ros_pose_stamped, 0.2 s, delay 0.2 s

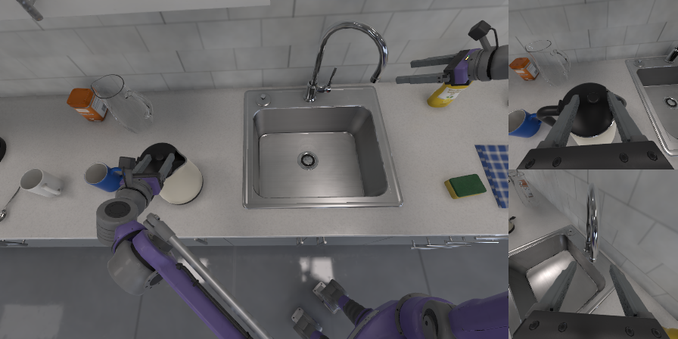R 440 -577 289, 77 2 -64, 2 -100 0, 64. L 774 54 225, 60 -57 -56, -69 -72 0, 54. Camera 368 49 809, 31 -24 -92, -71 -70 -5
right_pose: {position: {x: 0.4404, y: -0.5768, z: 0.2886}, orientation: {x: -0.905, y: -0.008, z: -0.426, w: 0.006}}
right_gripper: {position: 0.0640}
left_pose: {position: {x: 0.7740, y: 0.0538, z: 0.2247}, orientation: {x: 0.819, y: -0.328, z: 0.436, w: 0.175}}
left_gripper: {position: 0.0540}

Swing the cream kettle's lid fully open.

right_pose: {position: {x: 0.4407, y: -0.5767, z: 0.2886}, orientation: {x: -0.905, y: -0.008, z: -0.426, w: 0.006}}
left_pose: {position: {x: 0.7742, y: 0.0537, z: 0.2245}, orientation: {x: 0.819, y: -0.328, z: 0.436, w: 0.175}}
left_gripper: {position: 0.0071}
